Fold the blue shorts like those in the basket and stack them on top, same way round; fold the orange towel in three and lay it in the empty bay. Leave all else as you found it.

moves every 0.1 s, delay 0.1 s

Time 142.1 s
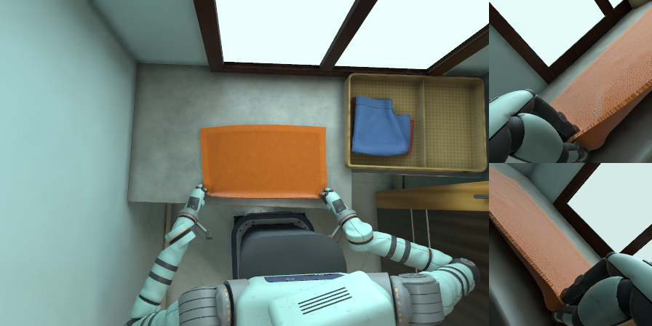C583 R571807258480595526467469589000t513533604i518541605m504538605e657759201 L471807261518594528486531406000t512469605i518458606m504460606e431757161

hold
hold
R499498501
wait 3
Rt504530484i497479489m501491494 Lt505465481i497522488m501511493
Rt502514494i499495497m500504499 Lt503483492i499505497m500498498
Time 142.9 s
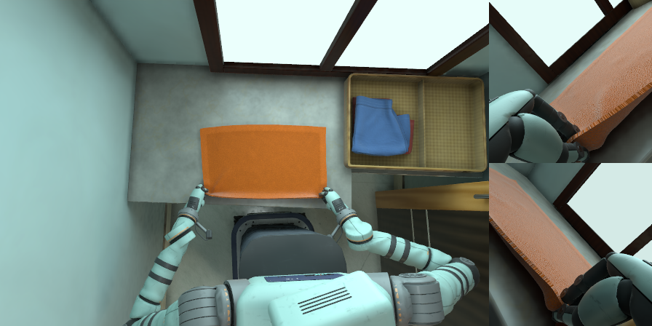C583 R571807258480595526467469589000t513533604i518541605m504538605e657759201 L471807261518594528486531406000t512469605i518458606m503460606e431757161

Rt500491500i500516502m500518501 Lt501507499i500486501m500482500
R501499500t500481500i500522500m500524500 Lt501517500i500479500m500479500
Rt500478500i499521499m500520500 Lt501521500i499479499m500482499
Rt500487500i499512498m500513499 Lt500514500i500488499m500489499
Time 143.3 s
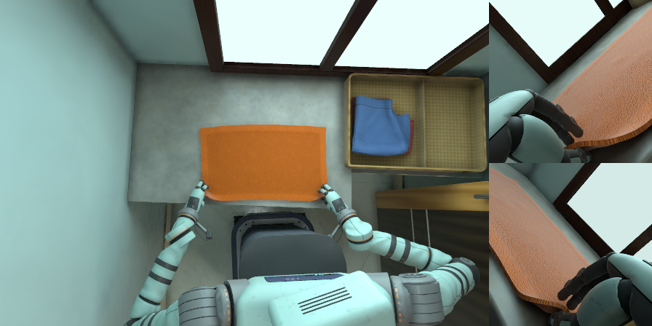C583 R571807258480595526467469589029t513518604i518561606m503560605e657759201 L471807261518594528486531406029t513481605i518439606m503440605e431757161

Ri500504499m500505500 Lt500505500
Li501500500
Rt500501500 Li500501500
Rt500501500
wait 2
Re498502494
